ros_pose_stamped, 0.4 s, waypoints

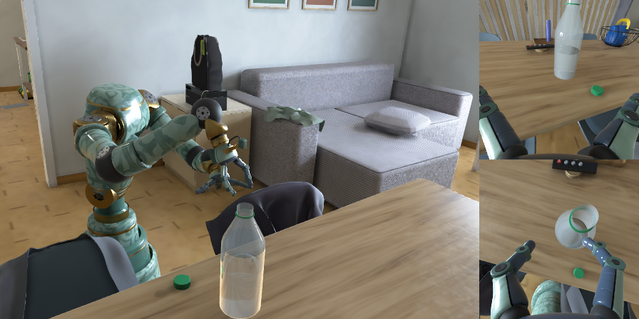R 537 -395 273, 52 -24 -82, -41 -91 0, 50, tips 0 -31 97, 0 30 97. L 462 -210 162, 48 -86 -16, -87 -48 0, 83, tips 0 73 79, 0 -73 80. Camera 685 -1190 656, -18 91 -37, 98 21 4
right_pose: {position: {x: 0.5369, y: -0.3954, z: 0.2735}, orientation: {x: 0.933, y: -0.199, z: 0.294, w: 0.063}}
right_gripper: {position: 0.0505}
right_thumb: {thumb_x: 0.0000, thumb_y: -0.0312, thumb_z: 0.0965}
right_index: {index_x: 0.0000, index_y: 0.0301, index_z: 0.0971}
left_pose: {position: {x: 0.4620, y: -0.2097, z: 0.1617}, orientation: {x: 0.656, y: -0.386, z: 0.559, w: 0.329}}
left_gripper: {position: 0.0832}
left_thumb: {thumb_x: 0.0000, thumb_y: 0.0732, thumb_z: 0.0789}
left_index: {index_x: 0.0000, index_y: -0.0727, index_z: 0.0801}

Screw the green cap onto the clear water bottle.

right_pose: {position: {x: 0.5489, y: -0.4343, z: 0.2714}, orientation: {x: 0.924, y: -0.235, z: 0.291, w: 0.074}}
right_gripper: {position: 0.0522}
right_thumb: {thumb_x: 0.0000, thumb_y: -0.0318, thumb_z: 0.0965}
right_index: {index_x: 0.0000, index_y: 0.0313, index_z: 0.0969}
left_pose: {position: {x: 0.4619, y: -0.2097, z: 0.1618}, orientation: {x: 0.656, y: -0.386, z: 0.559, w: 0.329}}
left_thumb: {thumb_x: 0.0000, thumb_y: 0.0735, thumb_z: 0.0791}
left_index: {index_x: 0.0000, index_y: -0.0722, index_z: 0.0807}
